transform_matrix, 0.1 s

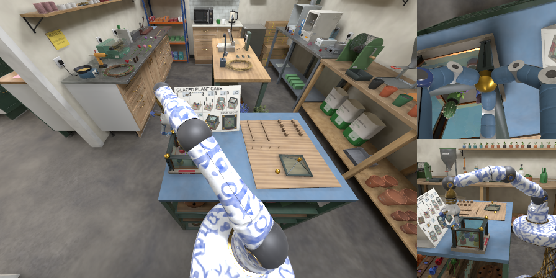R 559 349 1044, 0 1 -100, 73 -68 -1, 19, tips 0 -18 132, 16 6 132, -13 11 132. Base. Head 0 49. Camera 19 152 1604, 66 0 -75, 0 -100 0
matrix: 0.684 0.729 -0.005 0.559 0.729 -0.684 0.007 0.349 0.002 -0.009 -1.000 1.044; gripper: 0.019; thumb: 0.000 -0.018 0.132; index: 0.016 0.006 0.132; middle: -0.013 0.011 0.132
base: 0.000 0.000 0.000
head: 0.000 0.849

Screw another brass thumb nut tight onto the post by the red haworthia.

matrix: 0.950 0.313 -0.003 0.558 0.313 -0.950 0.010 0.347 0.000 -0.011 -1.000 1.044; gripper: 0.004; thumb: 0.000 -0.007 0.125; index: -0.003 0.000 0.118; middle: 0.000 -0.003 0.119
head: -0.002 0.849
